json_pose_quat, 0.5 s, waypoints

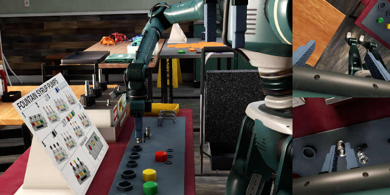R 331 -309 32, 1 0 -100, -35 -94 0, 18. L 321 340 409, 0 0 -100, 0 -100 0, 110. Base. Camera 679 1116 499, -25 -94 -23, -96 26 -3
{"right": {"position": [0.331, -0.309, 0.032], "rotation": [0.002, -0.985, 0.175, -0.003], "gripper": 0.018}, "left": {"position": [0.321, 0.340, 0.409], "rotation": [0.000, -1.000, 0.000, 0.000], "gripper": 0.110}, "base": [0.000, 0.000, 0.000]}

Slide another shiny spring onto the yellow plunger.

{"right": {"position": [0.372, -0.402, 0.179], "rotation": [0.002, -0.984, 0.176, -0.004], "gripper": 0.000}, "left": {"position": [0.321, 0.340, 0.410]}}
